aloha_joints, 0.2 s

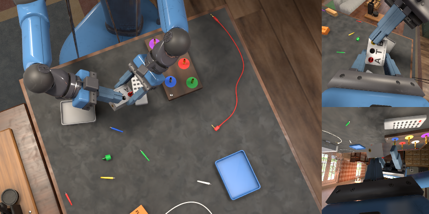R joints -23 6 111 51 -90 -73, 410 126 182, -3 82 -57, -95 -20 -23, 1. L joints 14 -25 134 45 -79 122, 384 145 141, 56 -59 -58, -73 -69 -1, 50. Torso joints 686. Base. Camera 668 289 1293, -22 -3 -98, -14 99 0
[0.244, -0.443, 2.334, 0.789, -1.373, 2.131, 0.53, -0.397, 0.102, 1.939, 0.891, -1.566, -1.270, 0.01, 0.686, 0.000, 0.000, 0.000]

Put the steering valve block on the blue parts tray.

[0.305, -0.399, 2.307, 0.860, -1.470, 1.987, 0.42, -0.388, 0.191, 1.839, 0.916, -1.707, -1.307, 0.00, 0.686, 0.000, 0.000, 0.000]
